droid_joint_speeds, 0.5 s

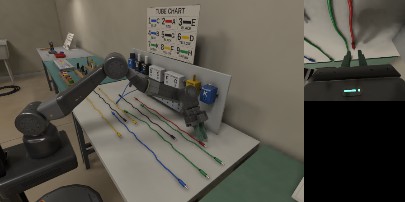R joints 23 66 46 -38 60 85, 688 -448 903, -1 -57 -82, 100 -2 0, 22. Torso joints 428. Base. Camera 106 -821 1422, 53 72 -45, 81 -59 1

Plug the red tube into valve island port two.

[0.00, 0.06, 0.04, -0.05, -0.07, 0.08, 0.83, 0.000, 0.000, 0.000, 0.000]
